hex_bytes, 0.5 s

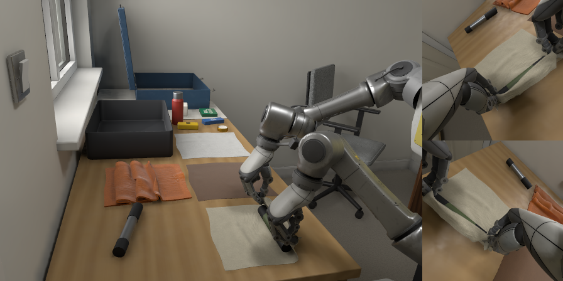R 175 502 870, 37 92 11, -89 38 -26, 0, tips 20 56 129, 26 65 137, 6 49 130, -11 46 61. L 218 499 681, 38 92 6, 91 -38 14, 0, tips 20 -56 130, 27 -65 137, 6 -54 131, -11 -46 60. Base. Camera 551, 2 36 93, 100 -5 0

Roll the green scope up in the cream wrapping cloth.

7E29577A9A367E6803FFF8008008008008008008008008008008008007E06A67A15D17FE7F3FFF800800800800800800800800800800800800800800800
